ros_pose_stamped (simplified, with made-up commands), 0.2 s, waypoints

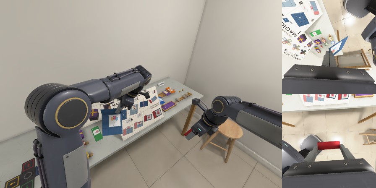R 425 -171 336, 17 20 -97, 74 -67 -1, 74. L 440 209 398, -16 50 -85, -95 -31 0, 0. Base. Camera 54 16 818, 78 15 -60, 19 -98 0
right_pose: {position: {x: 0.4253, y: -0.1709, z: 0.3360}, orientation: {x: -0.906, y: -0.403, z: -0.118, w: 0.055}}
right_gripper: {position: 0.0743}
left_pose: {position: {x: 0.4400, y: 0.2091, z: 0.3977}, orientation: {x: -0.778, y: 0.565, z: 0.223, w: 0.162}}
left_gripper: {position: 0.0001}
base: {forward: 0.0000, left: 0.0000, turn_left: 0.000}

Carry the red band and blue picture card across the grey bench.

right_pose: {position: {x: 0.4259, y: -0.1699, z: 0.3353}, orientation: {x: -0.906, y: -0.403, z: -0.118, w: 0.055}}
right_gripper: {position: 0.0705}
left_pose: {position: {x: 0.4400, y: 0.2091, z: 0.3977}, orientation: {x: -0.776, y: 0.568, z: 0.222, w: 0.163}}
left_gripper: {position: 0.0002}
base: {forward: -0.0287, left: 0.0115, turn_left: -0.032}
